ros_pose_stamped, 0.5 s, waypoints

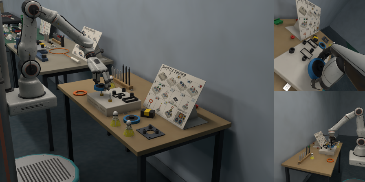R 477 -150 127, 0 -2 -100, 12 -99 2, 92, tips 20 10 176, 34 122 178, 9 124 178, -15 61 79, -31 59 73. Base. Camera -449 -2086 875, 49 80 -35, 85 -53 0
pose: {position: {x: 0.4765, y: -0.1504, z: 0.1272}, orientation: {x: 0.998, y: 0.061, z: 0.000, w: 0.009}}
gripper: {position: 0.0917}
thumb: {thumb_x: 0.0201, thumb_y: 0.0100, thumb_z: 0.1764}
index: {index_x: 0.0338, index_y: 0.1225, index_z: 0.1781}
middle: {middle_x: 0.0088, middle_y: 0.1236, middle_z: 0.1778}
ring: {ring_x: -0.0145, ring_y: 0.0613, ring_z: 0.0795}
little: {little_x: -0.0312, little_y: 0.0591, little_z: 0.0725}
base: {forward: 0.0000, left: 0.0000, turn_left: 0.000}

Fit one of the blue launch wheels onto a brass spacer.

pose: {position: {x: 0.4759, y: -0.1503, z: 0.0929}, orientation: {x: 0.998, y: 0.061, z: 0.000, w: 0.010}}
gripper: {position: 0.0765}
thumb: {thumb_x: 0.0219, thumb_y: 0.0305, thumb_z: 0.1755}
index: {index_x: 0.0335, index_y: 0.1154, index_z: 0.1782}
middle: {middle_x: 0.0090, middle_y: 0.1126, middle_z: 0.1768}
ring: {ring_x: -0.0149, ring_y: 0.0618, ring_z: 0.0790}
little: {little_x: -0.0305, little_y: 0.0590, little_z: 0.0726}
